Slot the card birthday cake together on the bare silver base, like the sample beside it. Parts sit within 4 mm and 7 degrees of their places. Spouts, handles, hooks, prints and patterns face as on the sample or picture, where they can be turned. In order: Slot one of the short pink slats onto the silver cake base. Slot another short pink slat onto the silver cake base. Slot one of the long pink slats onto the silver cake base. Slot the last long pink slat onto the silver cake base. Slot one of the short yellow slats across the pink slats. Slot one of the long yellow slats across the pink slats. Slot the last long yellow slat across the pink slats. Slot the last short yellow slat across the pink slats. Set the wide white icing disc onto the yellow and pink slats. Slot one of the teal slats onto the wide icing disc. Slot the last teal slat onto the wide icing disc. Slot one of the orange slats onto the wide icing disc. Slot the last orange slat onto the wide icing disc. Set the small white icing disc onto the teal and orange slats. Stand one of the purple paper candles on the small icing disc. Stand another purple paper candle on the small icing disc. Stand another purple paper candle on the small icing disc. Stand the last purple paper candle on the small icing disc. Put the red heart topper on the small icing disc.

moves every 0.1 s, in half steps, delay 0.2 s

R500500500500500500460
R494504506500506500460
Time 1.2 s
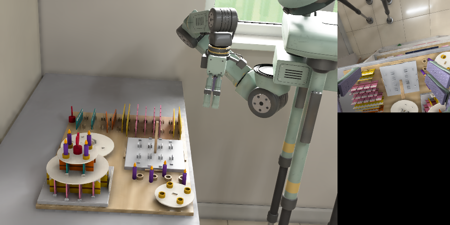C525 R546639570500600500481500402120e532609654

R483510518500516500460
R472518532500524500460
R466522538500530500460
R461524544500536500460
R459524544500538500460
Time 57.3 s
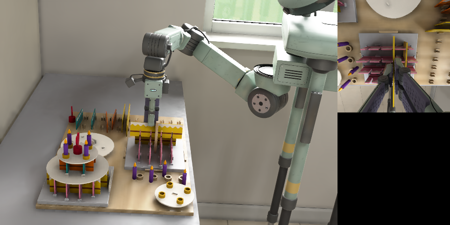C525 R500662573500600500498500600002e528618656

R500512500
R500514500
R500514500500500500500
R500512500
R500512500
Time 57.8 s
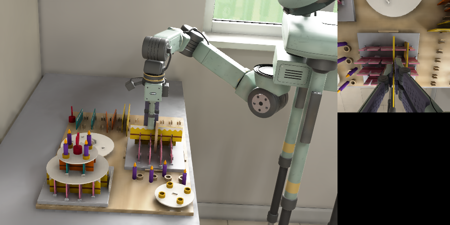C525 R500664573500600499498501600002e528620657

R500512500
R500514500
R500514500
R498514501
R498512501
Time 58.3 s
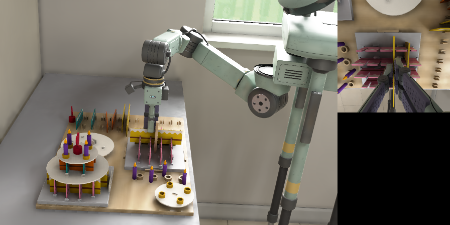C525 R500668573501600499498501600002e528621658

R500512500
R500514500
R500514500
R500510500
hold
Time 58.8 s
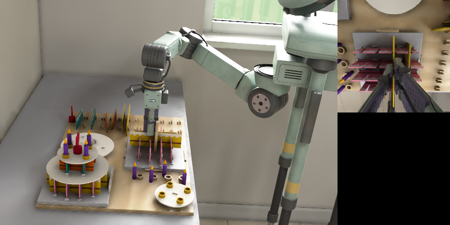C525 R500670573500600499498501600002e527622658

hold
hold
R500502500500500500510
R500502500500500500503
R500494500
R499484498
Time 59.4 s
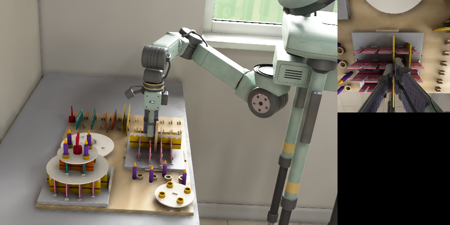C525 R500671573500600499498501600008e527623658

R500482494
R500490487
R500500487
R500508492
R501512497
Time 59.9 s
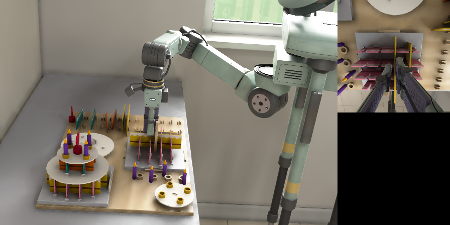C525 R500668571500600499498501600008e527621656

R502514499
R502514499
R502516499
R500514500
hold
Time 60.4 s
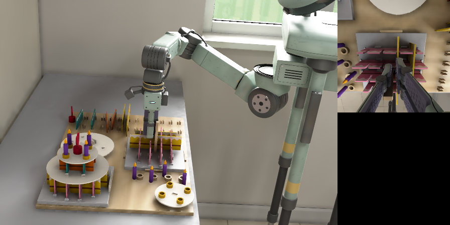C525 R500671570500600499498501600008e526622656

hold
R501486502500498500500
R499464504500496500500
R494450514500484500500
R487452525500472500510
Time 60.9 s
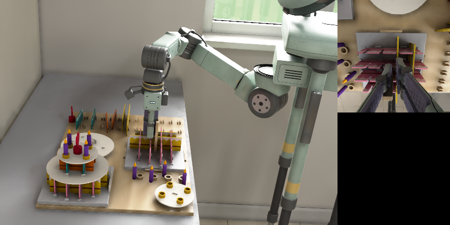C525 R499668571500600499497501600008e527621656

R482468531502466499500e502510512
R483482533502464499500
R485492532500464500500
R483496533500464500500
R484500530500466500500
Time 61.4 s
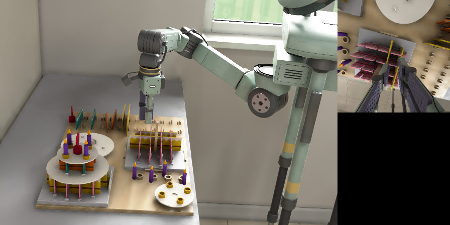C525 R495660579500600499466501594018e528623660

R485504532500464500500e510506518
R483506533500464500500e517492520
R483506533503464501500e514496517
R485508532503464501500e509508516
R484510530500464500500e512504517
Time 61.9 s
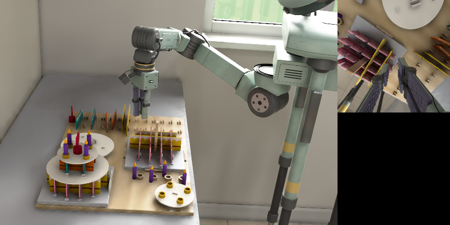C525 R491661587500600500437500578018e531624665

R483508533500464500500e518492517
R485508532500464500500e513498515
R485508532500464500500e509510516
R482508531500466500500e511502513
R482508531500464500500e514492512
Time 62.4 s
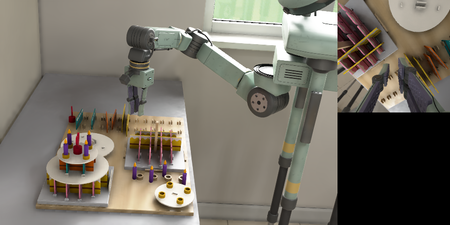C525 R487663596500600500415501552018e534625669

R484508530500464500500e512498513
R485508532501464502500
R484510534501464502500
R485508532500464500500e510504512
R484508530500466500500e513490508
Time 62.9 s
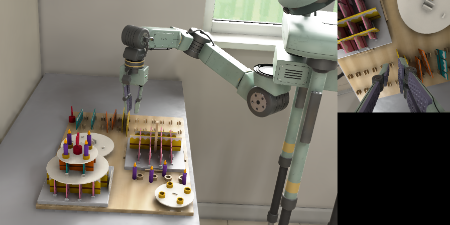C525 R482665605500600500402500521018e537627673

R487506525500472500500e511492507
R491506518500480500500
R495504510500488500500
hold
hold
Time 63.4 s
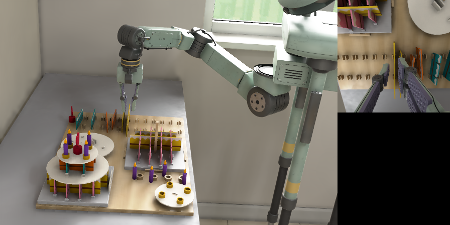C525 R479667610500600500400500498018e539626675

hold
R500510506500500500491
R498520515
R498522515
R501520510
R502520506
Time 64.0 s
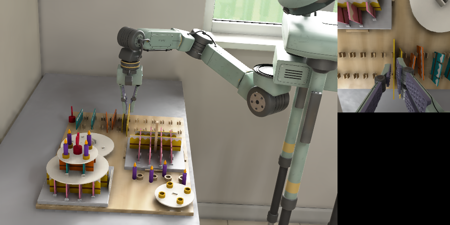C525 R479670612500600499400500498008e540628676

R501518504
hold
hold
hold
R500502500
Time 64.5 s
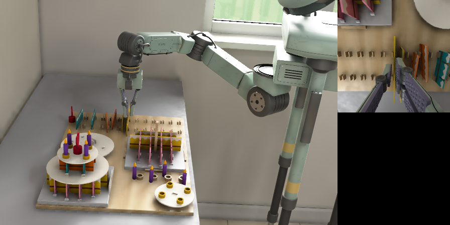C525 R479674614500600500400500498008e540630678

R500508500
R500510500
R500510500
R500508500
hold
R500502500
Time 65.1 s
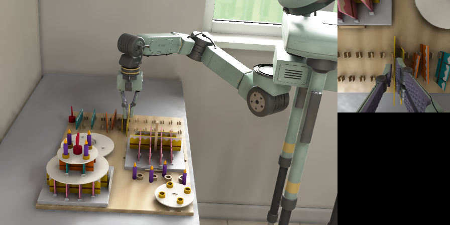C525 R479676613500600500400500498008e540631678

hold
hold
R500500500501500502492
hold
hold
hold
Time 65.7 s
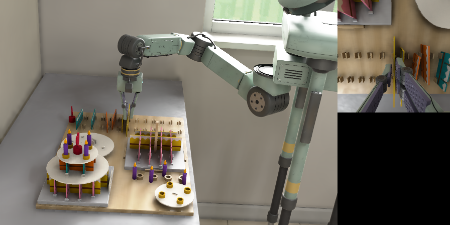C525 R479676613500600500400500498003e541631678

hold
hold
hold
hold
hold
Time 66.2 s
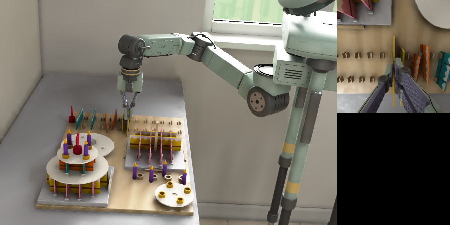C525 R479676613499600500400499498002e541631678

hold
R502476499
R503452497500496500500
R510436484500484500500
R516432472501474497500
R522438462502466499500
R525452459500464500500
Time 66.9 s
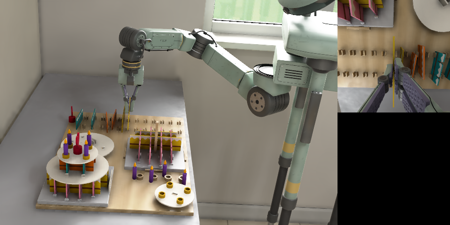C525 R480668612499600500400499493002e541627677

R525462459500464500500
R525466459499464498500
R525468459499464498500
R524470461500462500500
R525472459500462500500
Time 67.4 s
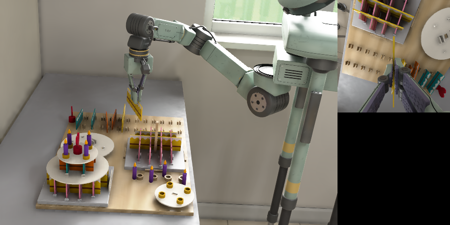C525 R487653600500600500409500458002e536621670

R525474461500464500500
R524474461500464500500
R524474461499464498500
R525472459499462498500
R525474459500464500500
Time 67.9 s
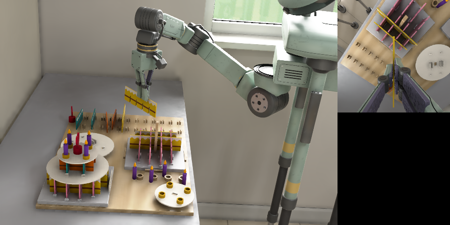C525 R494646590500600500429500429002e532619663

R524476461500464500500e494478473
R525476459500462500500e502466474
R525480459500464500500e498474473
R524486461500464500500
R524494461499464498500
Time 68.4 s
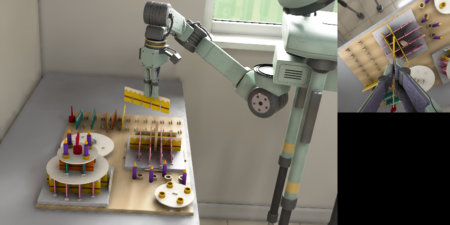C525 R501639578500600500458500409002e530613655

R525502461499464498500
R525516459500464500500
R520532464500468500500
R515548474498476501500
R511558482498484501500
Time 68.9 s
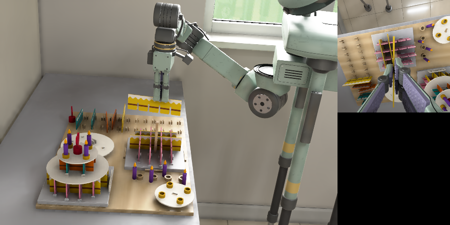C525 R507640568500600500491500400002e525616648

R507564489
R501562496500496500500
R500552500
R500538500
R500520500
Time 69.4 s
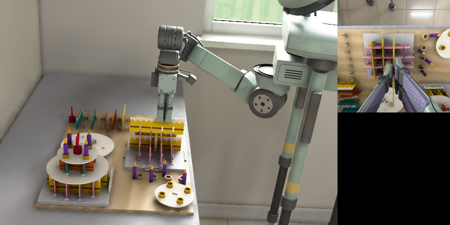C525 R509654564500600500502500400002e522623649

hold
hold
R500500500
R500504500502500499500
R500508500504500499500
R500510500504500501500
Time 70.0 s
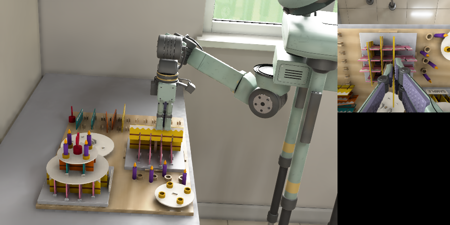C525 R509660564500600500502500400002e521625649

R500512500
R502510499500500500500e504494505
R500512500e509484508
R500512500e511482507
R500512500e508486506
